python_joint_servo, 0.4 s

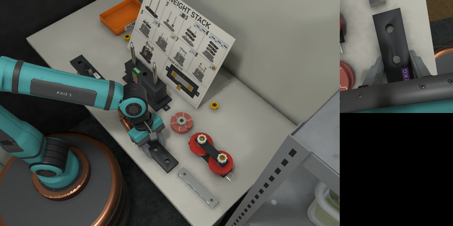R joints 65 -18 129 -21 55 -123, 194 -436 15, -15 -36 -92, -93 38 0, 52. Camera -195 -677 1001, 47 22 -85, 43 -91 0
arm.servo_j([1.133, -0.309, 2.246, -0.360, 0.954, -2.144])
arm.gripper.move(0.052)

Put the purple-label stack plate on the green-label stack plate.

arm.servo_j([1.127, -0.330, 2.177, -0.342, 1.041, -2.174])
arm.gripper.move(0.036)
